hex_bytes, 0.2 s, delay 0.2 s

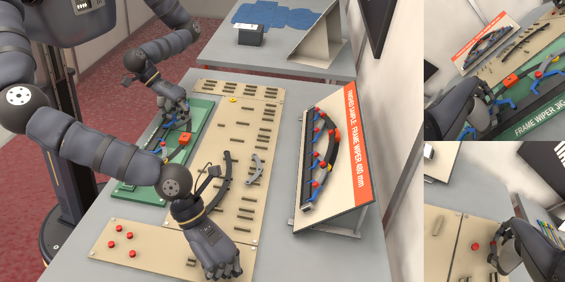R 26 659 461, 0 100 0, 77 0 -64, 2, tips 18 34 106, 18 58 108, 6 45 63, -10 42 56, -22 42 51. L -101 623 985, 16 99 -7, -94 17 30, 5, tips 17 -32 107, 18 -59 108, 6 -45 63, -10 -43 56, -22 -42 51. Camera 658, 1 58 81, 100 -2 0

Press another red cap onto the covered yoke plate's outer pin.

800800800800800800FFF80080080080080080080080080080080080080080080080A7F4812701847821FE8800800800800800800800800800800800800800800800
